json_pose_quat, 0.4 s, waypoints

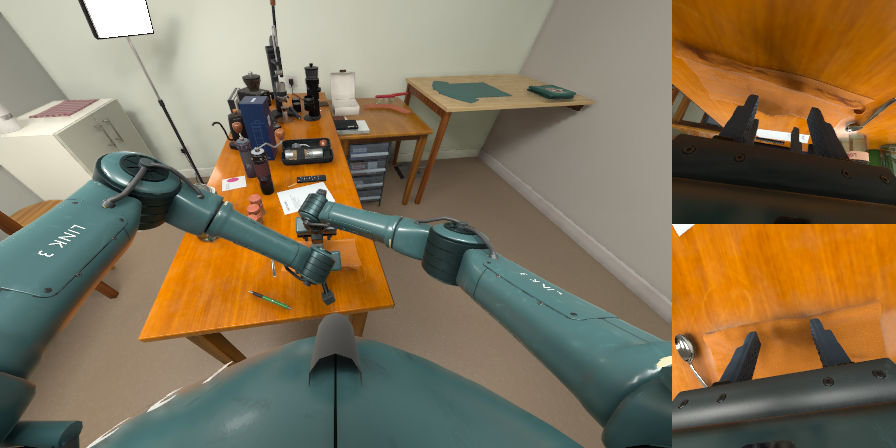R 582 58 799, 39 4 -92, 9 -100 -1, 60. L 492 49 798, 61 5 -79, -9 100 -1, 60. Base. Head 0 46. Camera 110 0 1342, 70 0 -72, 0 -100 0
{"right": {"position": [0.582, 0.058, 0.799], "rotation": [0.013, -0.978, -0.044, -0.202], "gripper": 0.060}, "left": {"position": [0.492, 0.049, 0.798], "rotation": [0.325, -0.046, 0.945, 0.011], "gripper": 0.060}, "base": [0.000, 0.000, 0.000], "head": [-0.002, 0.799]}

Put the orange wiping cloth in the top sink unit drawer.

{"right": {"position": [0.585, 0.058, 0.771]}, "left": {"position": [0.497, 0.046, 0.771], "rotation": [0.324, -0.047, 0.945, 0.010]}}
